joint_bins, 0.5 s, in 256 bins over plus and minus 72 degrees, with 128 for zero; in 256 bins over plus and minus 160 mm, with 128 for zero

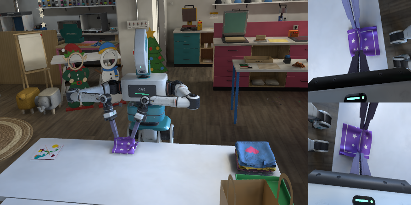R joints 88 56 -85 130 83 -75 -17, 400 -136 853, 23 27 -93, 97 0 24, 4. L joints 90 27 -88 120 76 -72 3, 400 -23 854, 23 -34 -91, -97 0 -25, 4. Torso joints 256. Base. Camera 2031 429 1725, -92 -17 -35, -16 99 -4

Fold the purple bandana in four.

119 132 122 139 109 134 136 12 122 127 120 137 110 130 140 0 132 128 128 128
